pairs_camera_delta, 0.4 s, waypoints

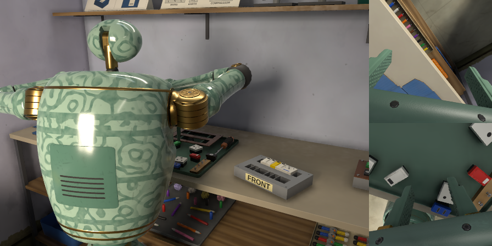R -56 65 1381, 2 95 31, 99 -6 10, 50. L -502 26 1448, 2 95 31, -98 8 -18, 110. Base. Camera 595, -2 -95 -31

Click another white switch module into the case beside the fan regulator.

R: position x=-65 y=+23 z=+6 rotation rx=+0.0 ry=-16.0 rz=-4.8 | L: position x=+0 y=+0 z=+0 rotation rx=+0.0 ry=+0.0 rz=-0.1 | base forward=+0 left=+0 turn_left=+0.0
